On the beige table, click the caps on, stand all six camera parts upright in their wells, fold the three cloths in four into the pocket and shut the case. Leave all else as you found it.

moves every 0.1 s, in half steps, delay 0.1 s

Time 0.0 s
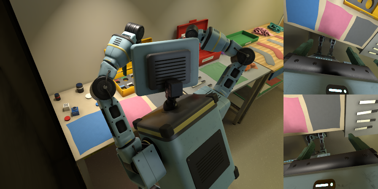C541 R572658504499600500576501565110e642625480 L494641461500600500576500565110e464623400

hold
B501500497
B503500489
B506499477
B509498466
B512498456
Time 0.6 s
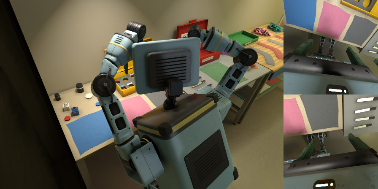C541 R578658505499600500580500561110e647625477 L498641467500600500580500560110e464623409

B515497447
B517497439
B518497433
B519496427
B520496424
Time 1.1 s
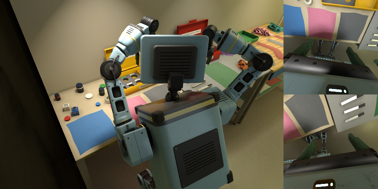C541 R603658507499600500592501540110e663625463 L517641489500600500592500539110e470623440

B521496422
B520496423
B520495425
B519496429
B518496433
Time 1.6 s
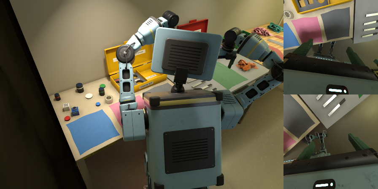C541 R634659500499600501599501512110e679625442 L546641508500600500599500511110e487623475

B516497440
B514498449
B511498458
B508498468
B506499478
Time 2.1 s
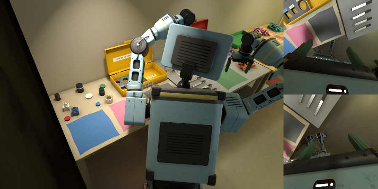C541 R652659492499600501600501493110e685625426 L567641516500600500600500492110e502623494

B503500489
hold
hold
hold
hold
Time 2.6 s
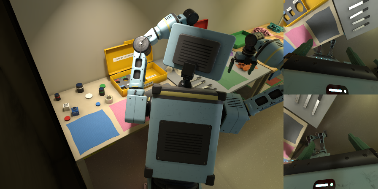C541 R654658491499600501600501491110e685625424 L569641516500600500600500490110e504623496

hold
hold
L492504501
L484508503500500500495
L472512502
L460516504500502500500
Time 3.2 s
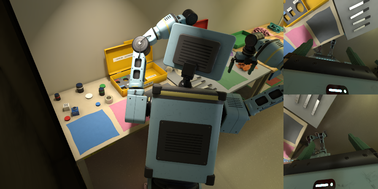C541 R654659491499600501600501491110e685625424 L567642517500600500600500490105e500623497

L446524507
L435530508500502500495
L427532510500502500500e422520506
L425532510498502500500e423522502
L423534510498502500500e425528502
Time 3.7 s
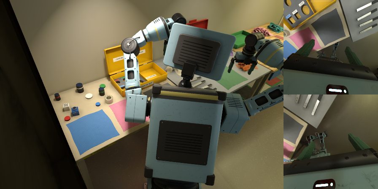C541 R654658491499600501600501491110e685625424 L550650519500600501599500488100e480629499

L423534510500502500495e427530498
L423534510500502500500e428530493
L425534510
L425534510500502500500
L423534510500504502496
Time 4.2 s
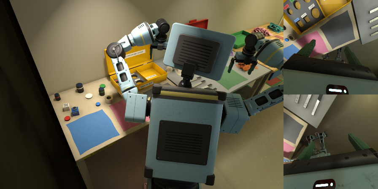C541 R654658491499600501600501491110e685625424 L529659522501600500599499487095e460638498

L423532510
L425534510498502500497
L424534508e441534473
L423534510500502500500e444532468
L423532510
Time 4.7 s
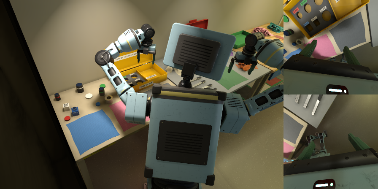C541 R654658491499600501600501491110e685625424 L507668525500600500599500484088e444648491

L423534510500502502497
L427532510500502500500
L433530509500502500500
L442526507
L454520505500502502500
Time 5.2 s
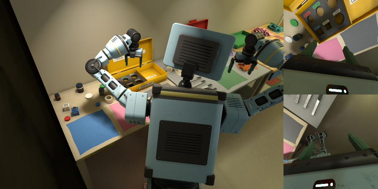C541 R654658491499600501600501491110e685625424 L487677527501600500598500482085e433658483

L470512505
L480508503
L490504502
hold
hold
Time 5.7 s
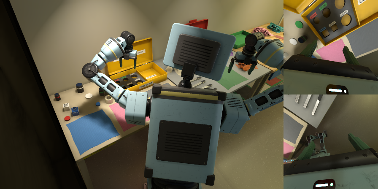C541 R654658491499600501600501491110e685625424 L481680528500600500598500482085e431660481

L494504501500500500503
L484510503500502500495
L470518505
L459524507500502500493e482516479
L445532509500504498500e477520469
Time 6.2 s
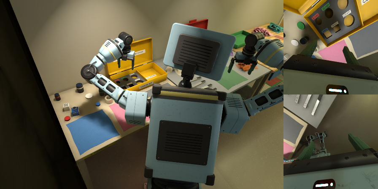C541 R654658491499600501600501491110e685625424 L475684529500600500598500480078e428663478

L433538511500504500497e477522467
L427542512500506500500
L425544512500506500500
L423544512500504500500
L423544512500504502495
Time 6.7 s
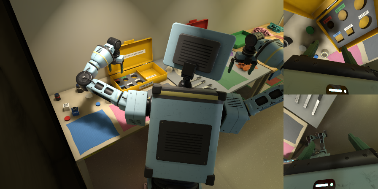C541 R654659491499600501600501491110e685625424 L455695532501600500597499476075e422670469

L423544514500506502500
L425544514500506500500
L431546511502504500500
L435548510502504502500
L449550508
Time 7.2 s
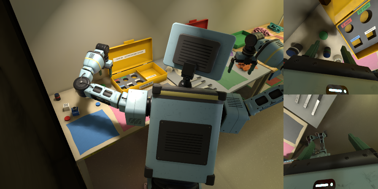C541 R654658491499600501600501491110e685625424 L435708536500600500596500471070e419675463

L462550506500502500500
L476544504
L488536502
L496526501
L500518500
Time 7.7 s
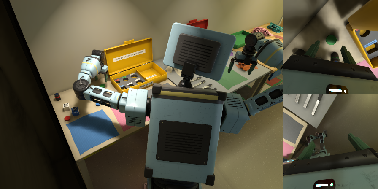C541 R654658491499600501600501491110e685625424 L429719537500600500595500470070e418678461

hold
L500502500
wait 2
L500504500500500500497
L500508500500500500504
L502512500
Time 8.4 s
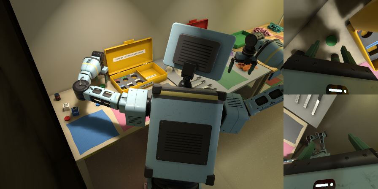C541 R654659491499600501600501491110e685625424 L429720537500600500595500470064e418678461

L502516500500500500497
L502522498
L500528498500500500497
L500530500
L502528500
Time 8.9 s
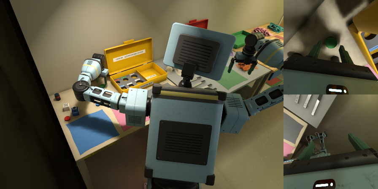C541 R654659491500600501600501491110e685625424 L429726536500600500595500470058e418679460

L502524498
L502518498
L500514500
L500510500
hold
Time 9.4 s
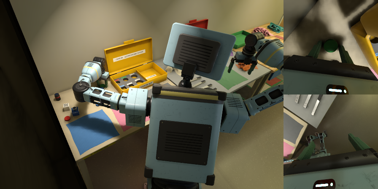C541 R654659491499600501600501491110e685625424 L430732536500600500595500470058e418680460

hold
L500500500500500500460
L500500500500500500460
L500500500500500500460
L500500500500500500490
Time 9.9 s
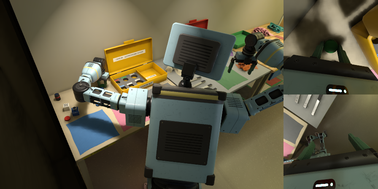C541 R654659491499600501600501491110e685625424 L430732536500600500595500470043e418680460

L500500500500500500490
L500500500500500500490
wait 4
L500494500
L500486500
L500476500
L500468500
L502460498
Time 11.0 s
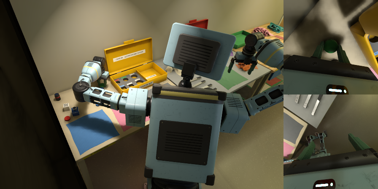C541 R654659491500600501600501491110e685625424 L430728536500600500595500470042e418679460

L501456494
L502458486
L502464475
L505472467
L506478459
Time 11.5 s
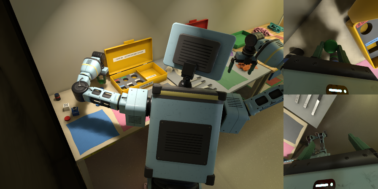C541 R654659491499600501600501491110e685625424 L430717532500600500595500470042e417678456

L507484454
L507490456
L505498457
L506502459e494510462
Re498502500 L506502463e497514470
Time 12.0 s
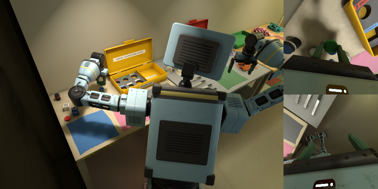C541 R654659491499600501600501491110e685625424 L432715520500600500595500470042e415680446

L505502471
L503502479
L502504486
hold
L500500498
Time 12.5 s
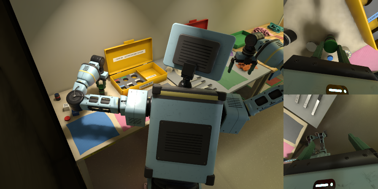C541 R654658491500600501600501491110e685625424 L433715514500600500595500470042e415682442

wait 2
L498502500
L498504500
L498508500
L498510500
L498510500
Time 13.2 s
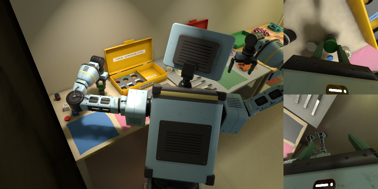C541 R654659491499600501600501491110e685625424 L433716514500600500595500470042e415682441

L500510500
L500510500
L500508500
L500508500
L500510500
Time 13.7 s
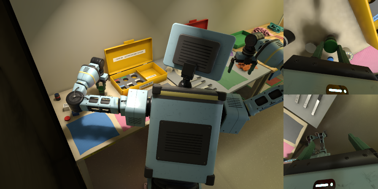C541 R654659491499600501600501491110e685625424 L432719514500600500595500470042e415682440

L500510500
L500508500
L500510500
L500512500
L500514500
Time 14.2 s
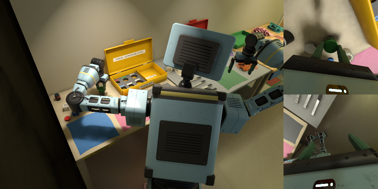C541 R654659491499600501600501491110e685625424 L433720514500600500595500470042e415682440

L500514500
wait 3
L500512500
L500510500
L500506500
L500500500
L500496500
L500490500
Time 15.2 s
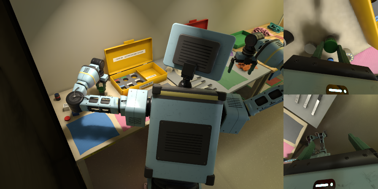C541 R654659491500600500600501491110e685625424 L432720514500600500595500470042e415682440

L500490500
L500492500
hold
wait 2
L500502500
L500504500
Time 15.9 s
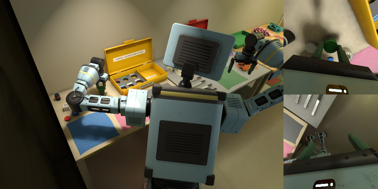C541 R654658491500600501600501491110e685625424 L432719514500600500595500470042e415682441

L500508500
L500508500
L500506500
L500502500500500500523
hold
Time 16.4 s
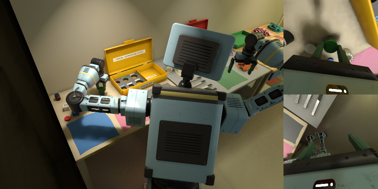C541 R654658491500600501600501491110e685625424 L432720514500600500595500470042e415682440

hold
hold
hold
hold
L500500500500500500503
L500498500
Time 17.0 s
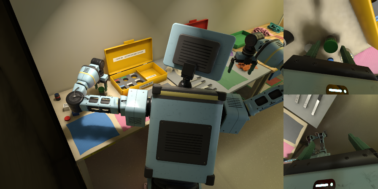C541 R654659491500600501600501491110e685625424 L432720514500600500595500470067e415682440

L500494500500500500503
L500482500
L500472500
L500472500
L500480500
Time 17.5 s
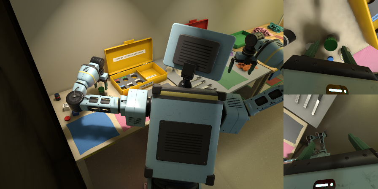C541 R654659491499600501600501491110e685625424 L432716514500600500595500470071e415681441

L500490500
hold
hold
hold
L493500497500500500504
L487500494500498500500
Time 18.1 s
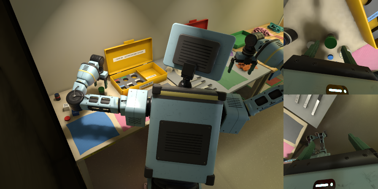C541 R654659491499600501600501491110e685625424 L432714514500600500595500470071e415681441

L476500492500496500500
Re500498500 L466500489500496500500e500510486
L455500485500494500500
L448502482500492500500
L446502480500490500500
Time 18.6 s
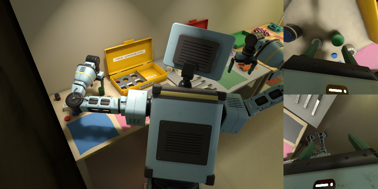C541 R654658491499600501600501491110e685625424 L423714511500600500597500474075e415683437

L446502480500492500500
L455508483500494500500
L463514486500494502500
L476516492500496502500
L487518496500498500500
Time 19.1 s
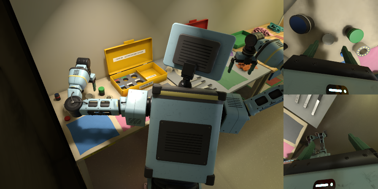C541 R654659491499600501600501491110e685625424 L411716506500600500598500481075e415684432

L493516497
L498510498
L500504500
hold
hold
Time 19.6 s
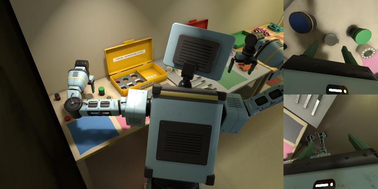C541 R654659491499600501600501491110e685625424 L410719506500600500598500481075e415684431

L500504500500500500497
L500508500500500500495
L500514502500500500506e502506500
L500520502e500506502
L500524500500500500497e501506496
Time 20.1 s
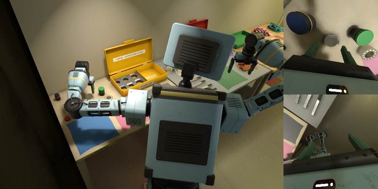C541 R654659491499600501600501491110e685625424 L410722506500600500598500481071e415685431

L502528500500500500495
L502530502
L500530500
L500526500
L500520500
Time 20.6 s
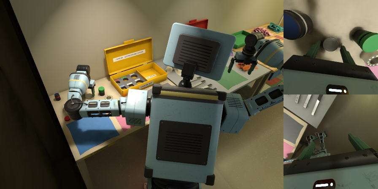C541 R654659491500600501600501491110e685625424 L410730506500600500598500481066e415686429

L500514500
L500510500
hold
hold
L500500500500500500460
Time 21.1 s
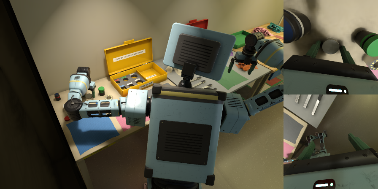C541 R654659491499600501600501491110e685625424 L410732506500600500598500481066e415686429

L500500500500500500460
L500500500500500500460
L500500500500500500490
L500500500500500500490
L500500500500500500490
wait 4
L500494500
L500488500
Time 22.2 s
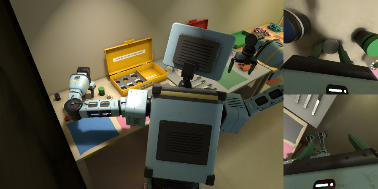C541 R654659491499600501600501491110e685625424 L410731506500600500598500481050e415686429

L500478500
L500468500
L498460502500498500500
L497456505500496500500
L491458508500494500500
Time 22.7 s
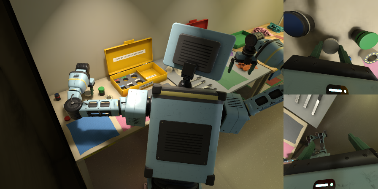C541 R654659491500600501600501491110e685625424 L410722506500600500598500483050e415685431

L484460513500490500500
L476464516498484500500
L473470521498480500500
L469480523500478502500
L468486525500478502500
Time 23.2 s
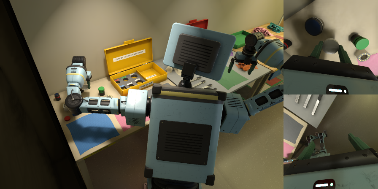C541 R654659491500600501600501491110e685625424 L403713511500600500600500498050e415682438

L466492526500478500500
L468496525500478500500
L468500525500478502500
L468500525500478502500
L471500521500482500500
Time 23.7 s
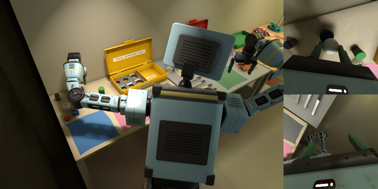C541 R654659491500600501600501491110e685625424 L394712518500600500598500519050e415680447

L477500518500486500500
L484500513500488502500
L489500508500492502500
hold
hold
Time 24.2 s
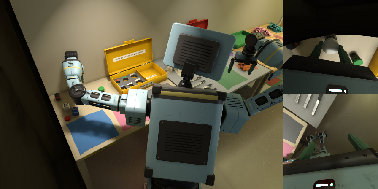C541 R654659491499600501600501491110e685625424 L390712521500600500596500528050e416679451

hold
L500502500
L500504500
L502508500
L502512500
L502512498
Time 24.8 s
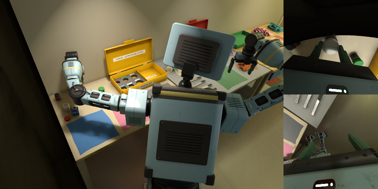C541 R654659491499600501600501491110e685625424 L390714521500600500596500528050e416679451

L502510498
L502510500
L500510500
L500508500
L500508500
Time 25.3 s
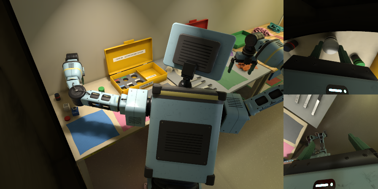C541 R654659491499600501600501491110e685625424 L391717521500600500596500528050e416679450

L500508500
L500508500
L500508500
L500510500
L500514500
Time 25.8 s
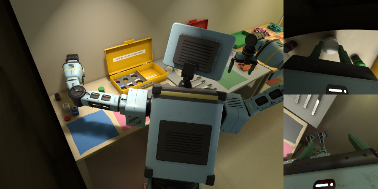C541 R654659491499600501600501491110e685625424 L391718521500600500596500528050e416679449

L500516500
L498516500
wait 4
L498514500
L498512500
L498508500
L498502500
L498498500
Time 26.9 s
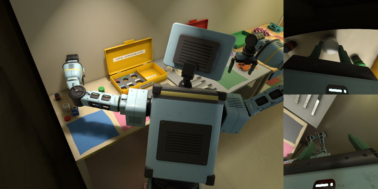C541 R654659491499600501600501491110e685625424 L391718521500600500596500528050e416679450

L500492500
L500490500
L500492500
L500494500
hold
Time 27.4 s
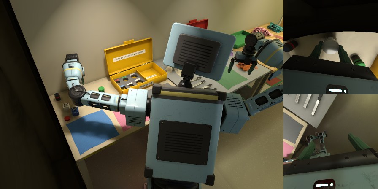C541 R654658491500600501600501491110e685625424 L391717521500600500596500528050e416679450

hold
hold
L500502500
L500506500
L500508500
L500508500500500500515
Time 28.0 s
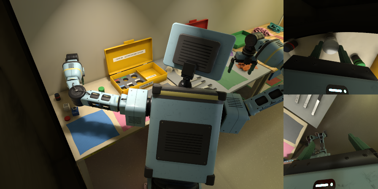C541 R654658491500600501600501491110e685625424 L391718521500600500596500528050e416679450

L502504500500500500507
hold
hold
L498500500500500500513
hold
